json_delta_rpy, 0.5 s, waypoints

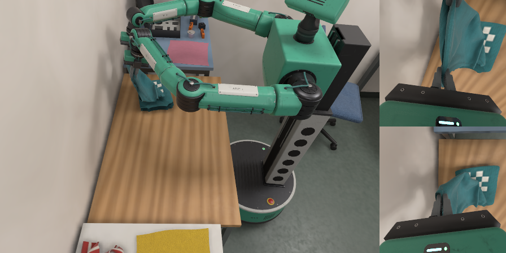R 815 -144 224, 23 15 -96, -92 -30 -26, 4. L 765 -6 223, 27 2 -96, -92 -29 -26, 8. Base. Camera 457 945 999, 1 -65 -76, -100 -8 5

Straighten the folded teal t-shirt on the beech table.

{"right": {"position": {"x": -61.8, "y": -0.8, "z": 136.3}, "rotation": {"roll": 0.1, "pitch": 0.0, "yaw": -4.5}, "grip": 0.00}, "left": {"position": {"x": -52.6, "y": 1.8, "z": 134.5}, "rotation": {"roll": 0.2, "pitch": 0.0, "yaw": -4.2}}, "base": {"forward": 0.0, "left": 0.2, "turn_left": 0.0}}
